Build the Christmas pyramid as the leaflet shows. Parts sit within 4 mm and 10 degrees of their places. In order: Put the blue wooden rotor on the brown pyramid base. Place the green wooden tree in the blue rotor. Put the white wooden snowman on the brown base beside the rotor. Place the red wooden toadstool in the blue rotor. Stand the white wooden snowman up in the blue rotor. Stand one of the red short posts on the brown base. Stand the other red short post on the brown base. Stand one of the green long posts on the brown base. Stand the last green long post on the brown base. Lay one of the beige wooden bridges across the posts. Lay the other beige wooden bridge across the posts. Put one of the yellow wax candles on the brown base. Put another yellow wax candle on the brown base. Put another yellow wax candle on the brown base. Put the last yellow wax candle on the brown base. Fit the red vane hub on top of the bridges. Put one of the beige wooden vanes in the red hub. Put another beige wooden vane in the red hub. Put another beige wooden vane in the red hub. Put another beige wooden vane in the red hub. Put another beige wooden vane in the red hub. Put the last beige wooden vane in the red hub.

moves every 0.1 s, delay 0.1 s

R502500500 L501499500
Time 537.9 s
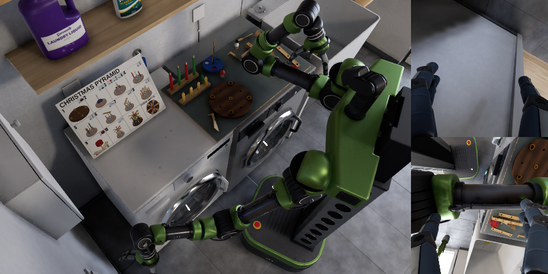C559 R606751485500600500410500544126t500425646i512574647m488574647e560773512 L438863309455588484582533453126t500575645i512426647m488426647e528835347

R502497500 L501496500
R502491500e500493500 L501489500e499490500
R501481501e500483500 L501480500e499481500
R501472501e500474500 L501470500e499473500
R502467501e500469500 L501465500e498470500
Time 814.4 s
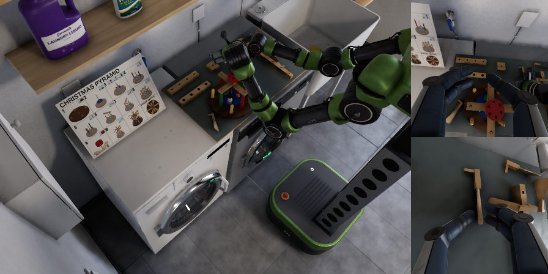C559 R551830567497578563563453561011t500486645i512513647m488514647e644772510 L516756502451571551572500569021t500520645i512482647m488482646e579783435

Rt500505500i500495500m500495500
Rt500505500i500495500m500495500
Rt500505500i500495500m500495500
Rt500503499i500498499m500497499
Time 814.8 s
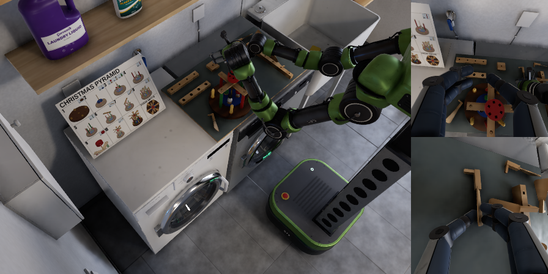C559 R550830567497578563563453561001t500491646i512508647m488509647e644772510 L516756502451571551572500569021t500520645i512482647m488482646e579783435

Rt500508495i500494496m500493496
Rt500514492i500489494m500488494
R502498500t500515491i500488494m500487493
R502491500501500500500t500514493m500487494
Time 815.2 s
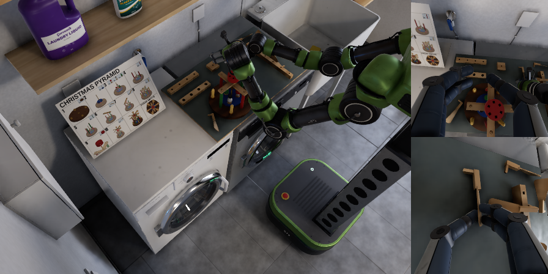C559 R550830567497578563563453561000t500493644i512507646m488508646e644772510 L516756502451571551572500569021t500520645i512482647m488482646e579783435

R502482499503498500500
R504473495510493499500
R508468491519488497500
R510464484527483496500
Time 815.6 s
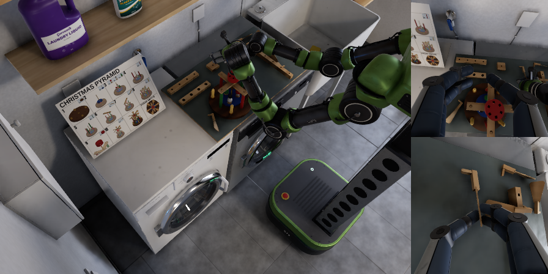C559 R551826567496576565562451561000t500493644i512507646m488508646e645773509 L516756502451571551572500569021t500520645i512482647m488482646e579783435

R511460479532480495500
R511457474534479495500
R510456471535479495500
R509455467535479496500
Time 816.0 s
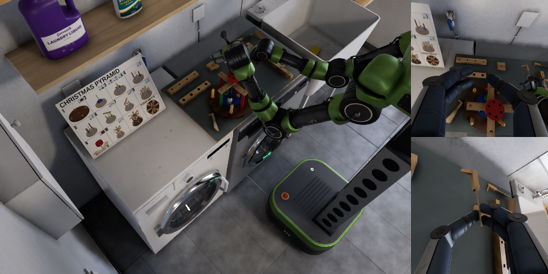C559 R553814562484554583548431554000t500493644i512507646m488508646e653782501 L516756502451571551572500569021t500520645i512482647m488482646e579783435

R508455464535479496500
R507455461535480496500
R507455459536480495500
R507457456536480495500
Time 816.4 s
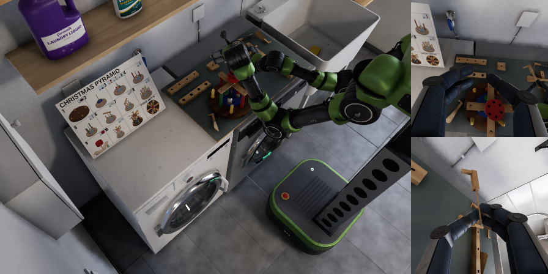C559 R555799550463519591534412532000t500493644i512507646m488508646e666791491 L516756502451571551572500569021t500520645i512482647m488482646e579783435

R507459454536480495500
R507462452536480495500
R507465450536480495500
R508469449536480495500
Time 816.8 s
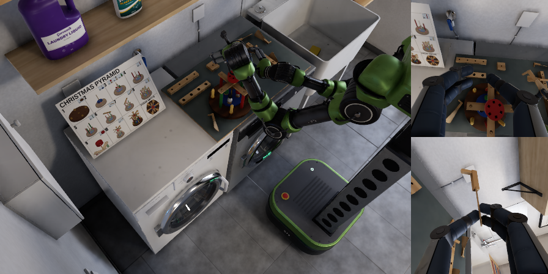C559 R556785536444488582525403503000t500493644i512507646m488508646e677796486 L516756502451571551572500569021t500520645i512482647m488482646e579783435

R509473448536481495500
R511480448535481494500
R511486451534481494500
R510494461529484495500
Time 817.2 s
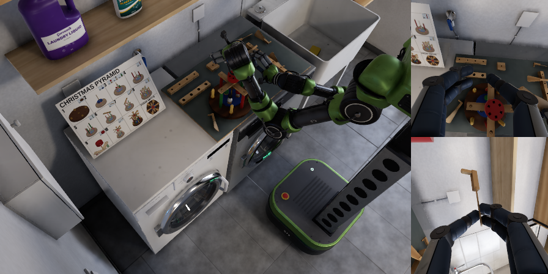C559 R558778522430467563523406476000t500493644i512507646m488508646e686798484 L516756502451571551572500569021t500520645i512482647m488482646e579783435

R508501472523487497500
R505509484515492498500
R503515493
R502513498
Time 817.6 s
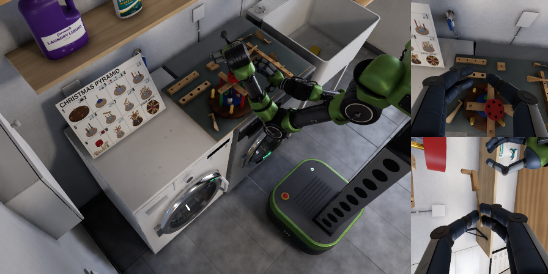C559 R560777511420456541524414455000t500493644i512507646m488508646e694800484 L516756502451571551572500569021t500520645i512482647m488482646e579783435

R502508499501499500500
hold
hold
hold
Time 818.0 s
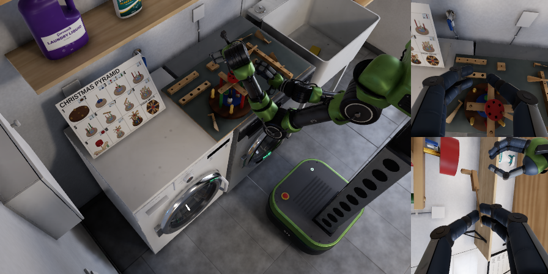C559 R560780511419455538524415452000t500493644i512507646m488508646e696800484 L516756502451571551572500569021t500520645i512482647m488482646e579783435

hold
R501500501499500501500
R501501501496499503500
R502502501495499504500
R502504500
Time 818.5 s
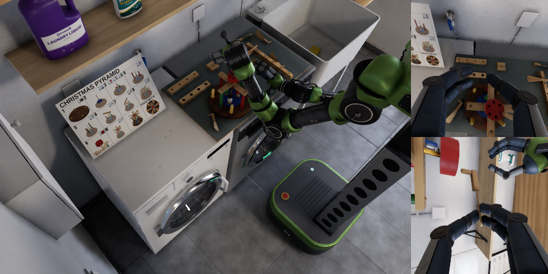C559 R560781511420455539526415455000t500493644i512507646m488508646e696800484 L516756502451571551572500569021t500520645i512482647m488482646e579783435

R502505500
R501506500
R501506500
R501506500
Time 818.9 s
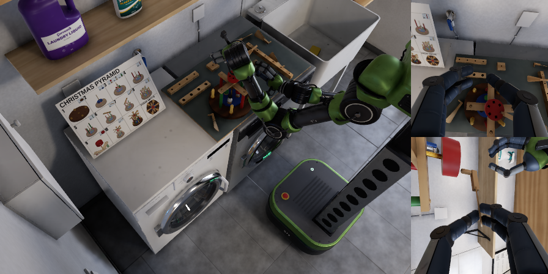C559 R560782511420454540528414457000t500493644i512507646m488508646e696800484 L516756502451571551572500569021t500520645i512482647m488482646e579783435

R502506500
R502506500
R502506499t500512494m500487494
R501506499
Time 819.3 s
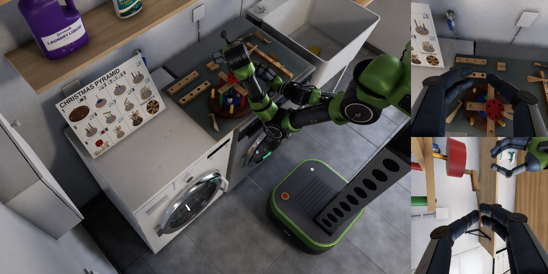C559 R560785511420454540528414457000t500493644i512507646m488508646e696800484 L516756502451571551572500569021t500520645i512482647m488482646e579783435

R501506499
R501507500
R501507500
R501507500
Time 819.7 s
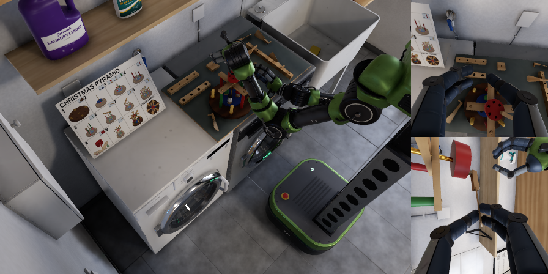C559 R560786511420454540528414457000t500493644i512507646m488507646e696800484 L516756502451571551572500569021t500520645i512482647m488482646e579783435

hold
hold
R502501500
hold
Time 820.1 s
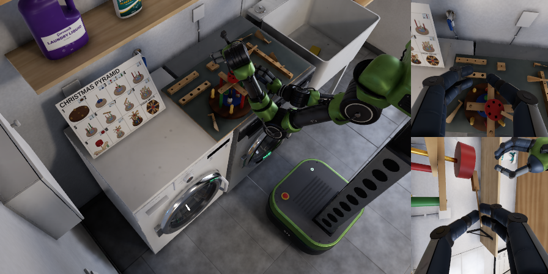C559 R560788511420454540528414457000t500493644i512507646m488507646e696800484 L516756502451571551572500569021t500520645i512482647m488482646e579783435

hold
hold
Rt500509496i500491496m500490495 L504502506500503505500i500499500m500499500
R502500499t500503499i500497499m500496499 L508505512501507511500
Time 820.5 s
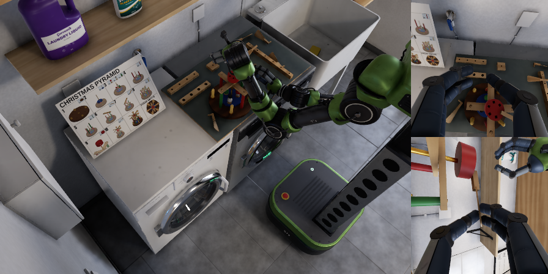C559 R560788511420454540528414457000t500493644i512507646m488507646e696800484 L516756502451571551572500569021t500520645i512482647m488482646e579783435

Rt500499500i500501500m500501500 L512507519501512520500
Rt500498500i500502500m500502500 L514509523500517527500i500499500
Rt500497500i500503500m500504500 L515508524499520531500
R503499499t500496500i500504500m500504500 L515508523499522533500
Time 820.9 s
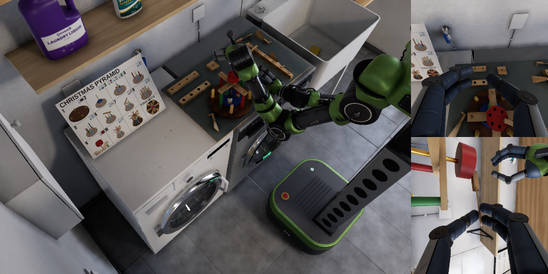C559 R561788511420454540528414457001t500491644i512509646m488509646e696800484 L518758508444560558579516560022t500520645i512481647m488481647e583786435

R508502497t500493500i500506500m500506500 L515507522498523534500
R514505493i500506500m500505500 L515507521498524534500
R520509490t500495501 L515505520497524534500
R525510488 L515505520497525534500
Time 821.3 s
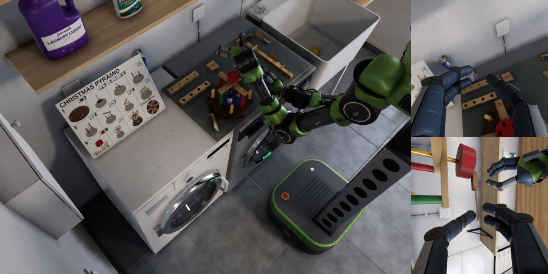C559 R563790509420454540528414457014t500484645i512515646m488515646e699801484 L523760516443539572579549537022t500520645i512481647m488481647e591790434

R527506493 L515505520497525534500
R529501501m500501500 L514505520497526533500
R534491514 L514505520497526533500
R539484526500500500500 L514506520497526533500
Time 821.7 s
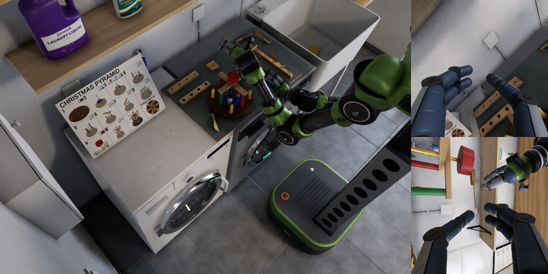C559 R572791509420454540528414457016t500483645i512516646m488516646e707801485 L527762523453523585564575515022t500520645i512481647m488481647e594791433

R545476537 L515506520497526533500
R549472545 L515507520497527532500
R552470550 L515506520497527532500
R551470552 L515507521497527532500
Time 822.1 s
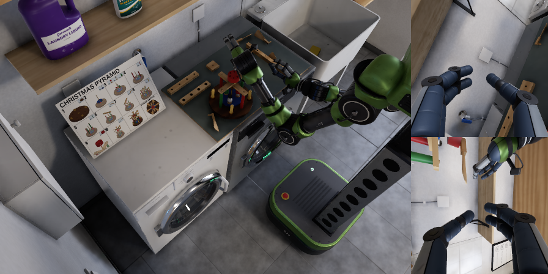C559 R583785519420455540527414457017t500483645i512516646m488516646e717800484 L531763529469514594540592499022t500520645i512481647m488481647e595792433

R549473549 L515508521497527532500
R545477543 L515509522497528531500
R537482533 L515510522497528531500
R528487524 L515511523498528531500
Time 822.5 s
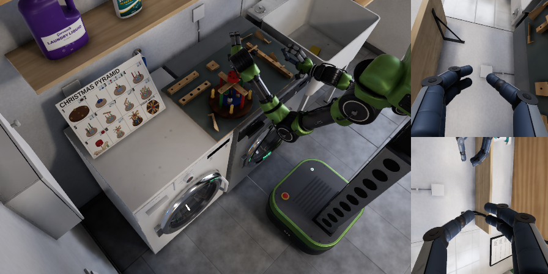C559 R599777536420455539527414457017t500483645i512516646m488516646e729798477 L536766536497512599502599488022t500520645i512480647m488481647e593790437

R517492514 L516512523498528531500
L516513524498528531500
R504498502 L517515524498528531500
L517516525499528531500
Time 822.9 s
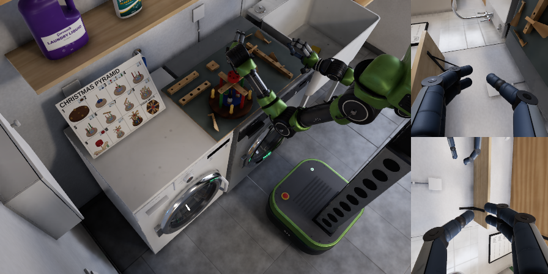C559 R603775539420455539528414457017t500483645i512516646m488516646e730797474 L540770543519516597471595490022t500520645i512480647m488481647e591788440

L518518526499528531500
L518519526499528531500
L518521527499528531500
L519523527499527532500
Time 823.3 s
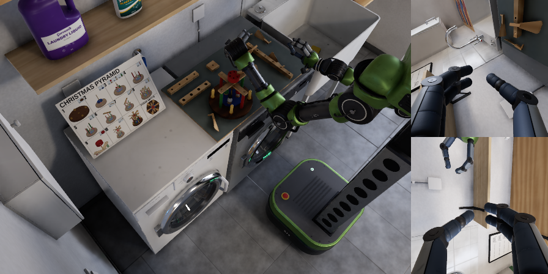C559 R603775540420454540528414457017t500483645i512516646m488516646e730797474 L546776551540527588441581502022t500520645i512480647m488481647e589784446

L519526528500527532500
L520528528500527532500
L520529528500526532500
L520531528500526533500
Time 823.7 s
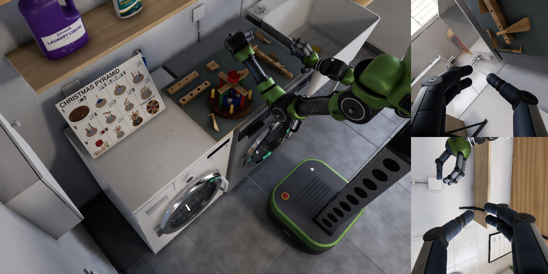C559 R603775540420454540528414457017t500483645i512516646m488516646e730797474 L552785561553546572420554525022t500520645i512480647m488481647e589780454

L521534528500525533500
L521536529500525534500
L520538528499524534500
L520539528499524534500
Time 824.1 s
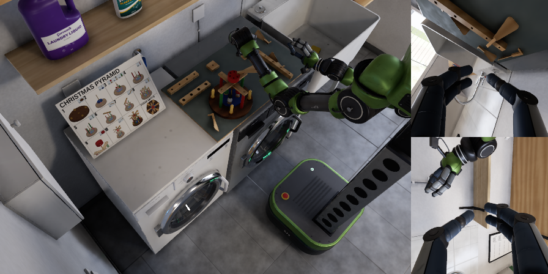C559 R603775540420454540528414457017t500483645i512516646m488516646e730797474 L558795568552562559415529544022t500520645i512480647m488481647e591778458

L519540527498524534500
L518540525498524534500
L516536521497523534500
L513530517497521532500
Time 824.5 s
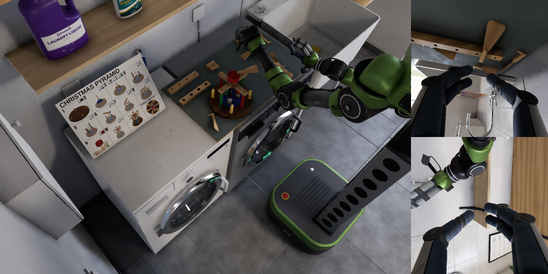C559 R603775540420454540528414457017t500483645i512516646m488516646e730797474 L563808577540580545424501565022t500520645i512480647m488481647e595775464

L511526513498515523500
L508522510499509514500
L505515506
L503508503
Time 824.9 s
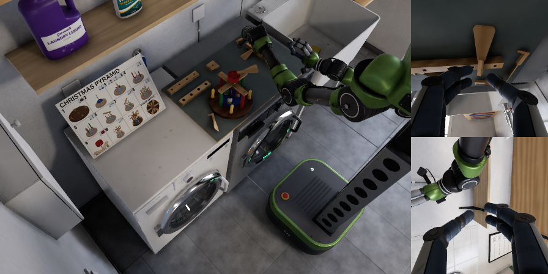C559 R603775540420454540528414457017t500483645i512516646m488516646e730797474 L566817581526589537437487577022t500520645i512480647m488481647e599774468

hold
hold
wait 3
L499499498
R499500498
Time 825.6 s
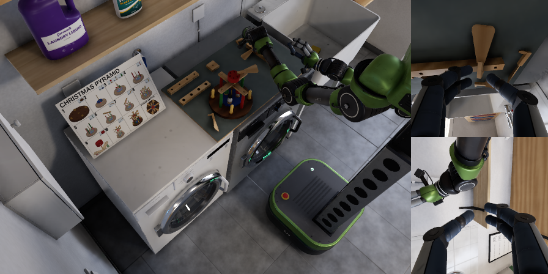C559 R603775540420454540528414457017t500483645i512516646m488516646e730797474 L566818582525589537438486577022t500520645i512480647m488481647e599773469

hold
L500499498
L500499498
hold
hold
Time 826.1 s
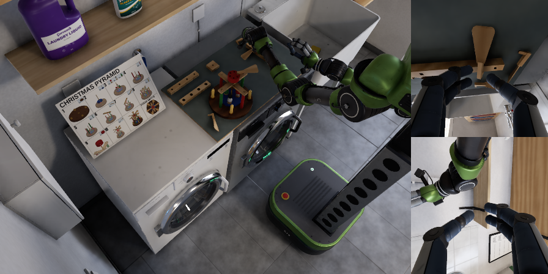C559 R603775539420454540528414457017t500483645i512516646m488516646e730797474 L566818581525589537438486577022t500520645i512480647m488481647e599774468

L504504502498499503500
L507510505497498505500
L509516508497498505500
L508520509
L506521508499499502500
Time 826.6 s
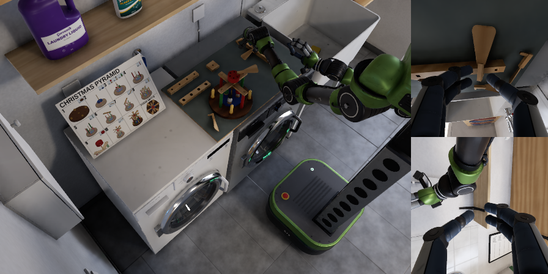C559 R603775539420454540528414457017t500483645i512516646m488516646e730797474 L567821583521591535437485576022t500520645i512480647m488481647e601772471

L505519506
L504512504
hold
L501502499
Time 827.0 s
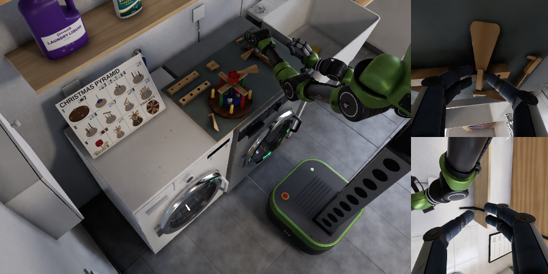C559 R603775540420454540528414457017t500483645i512516646m488516646e730797474 L568827585520592535437485576022t500520645i512480647m488481646e601771472

hold
hold
Lt500496500i500504500m500502501
Lt500495500i500505500m500503501
Lt500495500i500505500
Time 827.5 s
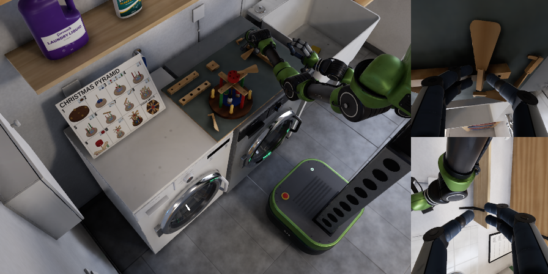C559 R603775539420454540528414457017t500483645i512516646m488516646e730797474 L569827585520592535437485576021t500519645i512481647m488482646e601770473

Lt500495500i500505500m500504501
Lt500495500i500505500m500504500
Lt500495500i500505500m500505500
Lt500500499i500503500m500501500
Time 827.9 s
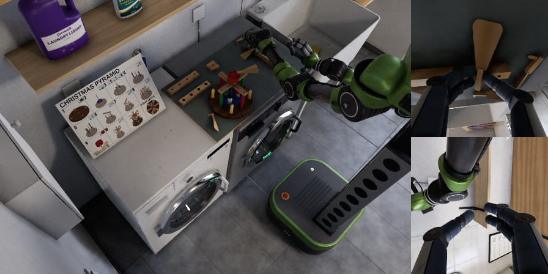C559 R603775539420454540528414457017t500483645i512516646m488516646e730797474 L569827585520592535437485576010t500514646i512487647m488485647e601770473

Lt500493496i500506497m500508497
Lt500485492i500512494m500513494
Lt500479489i500516492m500518492
Lt500481491
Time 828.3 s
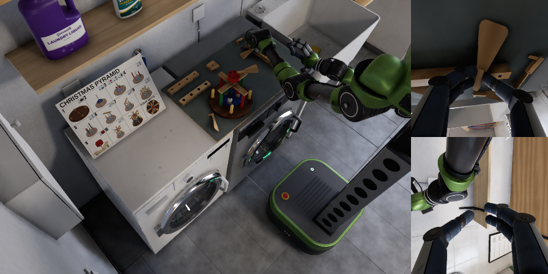C559 R603775539420454540528414457017t500483645i512516646m488516646e730797474 L569827585520592535437485576007t500512644i512489646m488486647e601770473

hold
Lt500483492
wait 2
L499494499
L499487499
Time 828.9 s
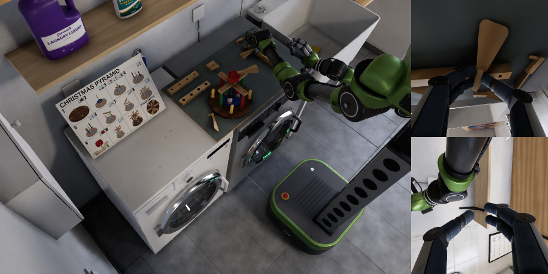C559 R603775539420454540528414457017t500483645i512516646m488516646e730797474 L569827585520592535437485576006t500510643i512489646m488486647e601770473

L499481499
L499480498t500486494i500513494m500515494
L500485498t500490497i500510496m500512496
Lm500512495
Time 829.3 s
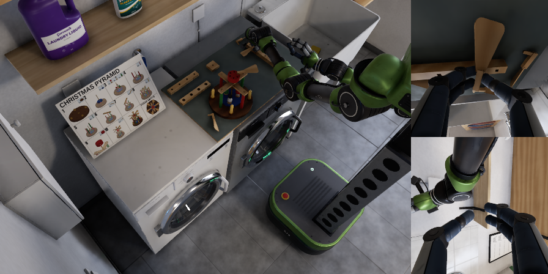C559 R603775540420454540528414457017t500483645i512516646m488516646e730797474 L569823585520592534437485576004t500510644i512489646m488487646e601771472

Lt500489496
Lm500511496
hold
hold
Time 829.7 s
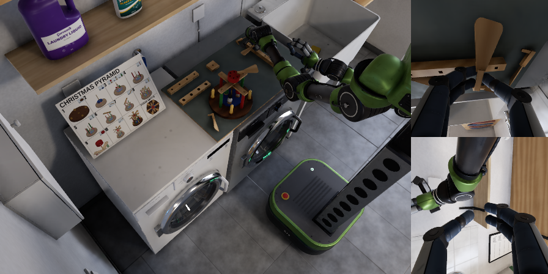C559 R603775539420454540528414457017t500483645i512516646m488516646e730797474 L569821585520592535437485576005t500511645i512490646m488488646e601771472

R500497498 L501497499
R500492498e499494500 L501492499e499492501
R500484498e499485500 L501484499e499484501
R500476499e499477500 L500475499e499475501
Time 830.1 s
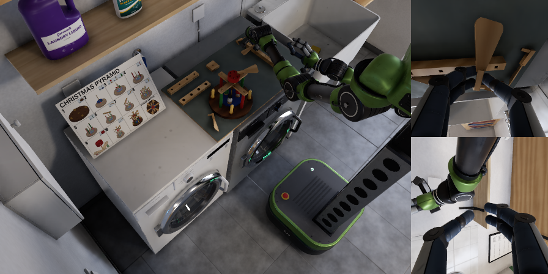C559 R603773539420454540528414457017t500483645i512516646m488516646e730796474 L569820585520592534437485576005t500511645i512490646m488488646e601770472

R500468499e498473501 L500467499e499471501
R501466499e498472501 L500465498e499470501
R501467499e498472501 L500466498e499470501
R501469499e499471500 L500469498e499470501
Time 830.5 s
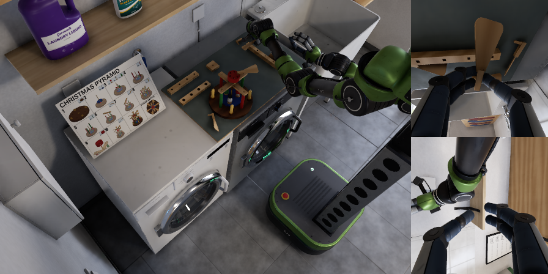C559 R603765539420454540528414457017t500483645i512516646m488516646e730790474 L569811585520592535437485576005t500511645i512490646m488488646e601763472

R500470498e499471501 L500470499e499469501
R500470498e499471501 L500470499e499469501
R500470498e499471501 L501470499e499469501
R500470499e499471500 L501470499e500469501
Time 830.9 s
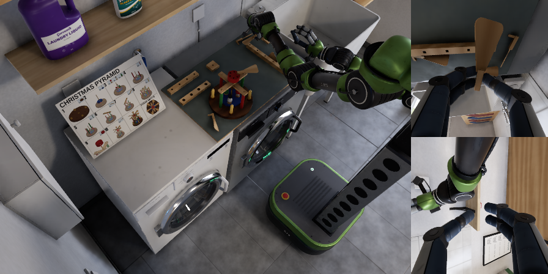C559 R603756539420454540528414457017t500483645i512516646m488516646e730781474 L569802585520592535437485576005t500511645i512490646m488488646e601754472

R500470499e499471500 L501470498e500469501
R500473499e499470500 L500472498e499469501
R500479498e500472500 L500478498e499471501
hold
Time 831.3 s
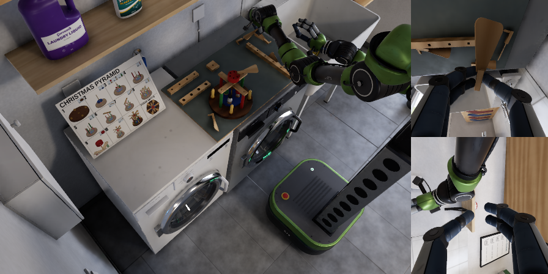C559 R603747539420454540528414457017t500483645i512516646m488516646e730772474 L569793585520592535437485576005t500511645i512490646m488488646e601745472

hold
hold
R500498499
hold
hold
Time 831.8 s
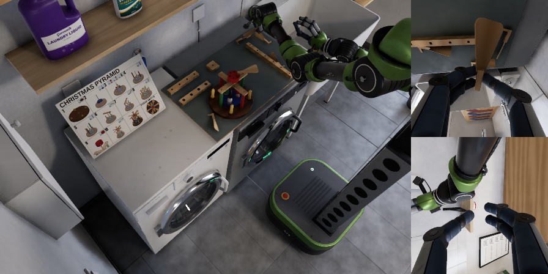C559 R603745539420454540528414457017t500483645i512516646m488516646e730767474 L569791585520592535437485576005t500511645i512490646m488488646e601741472

hold
L498497491499499500500
L494494481499498500500
L489491466497496500500
R499499498499500500500 L484488453495493500500
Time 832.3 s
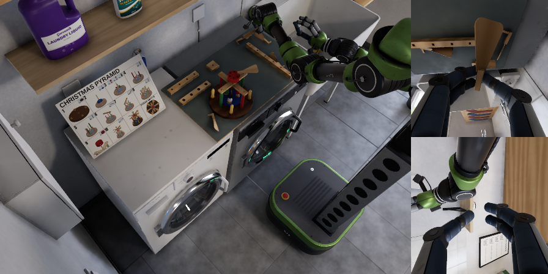C559 R603745540420454540528414457017t500483645i512516646m488516646e730767474 L568791583519592534436486575005t500511645i512490646m488488646e601742471

R493502496494501499500 L480485441492490501500
R484505494488503497500 L476483433490487501500t500486493i500511495m500512494
R475508493478505495500 L475481429488484501500t500484492i500512494m500514493
R469509492470507494500 L474480428487482501500t500483491i500514494m500515493
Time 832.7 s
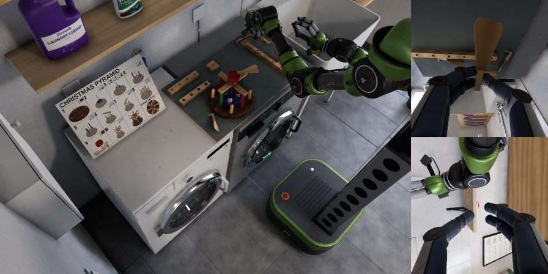C559 R599746539420461546525410465017t500483645i512516646m488516646e727768477 L561786563515595528427491568004t500511644i512490646m488488646e602752459

R466510491464508492500 L473480427486481501500
R466510490461508492500 L472480427486481501500
R466510490460508491500 L472481426486480501500
R467509490460508491500 L472481426487480500500
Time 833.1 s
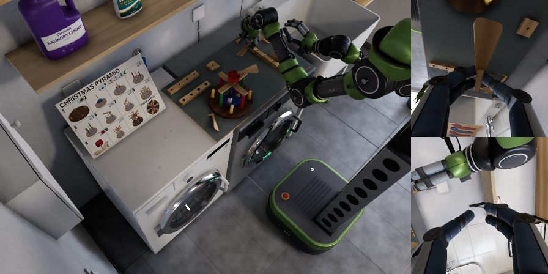C559 R590750537422484561517402496017t500483645i512516646m488516646e717770482 L554781543510598518416498555004t500510644i512490646m488488646e603756453

R468509491460508490500 L472482426488480500500
R468509491459508490500 L472484426488481499500
R469508492459508490500 L472485426488481499500
R469508493459509491500 L472487426489482499500
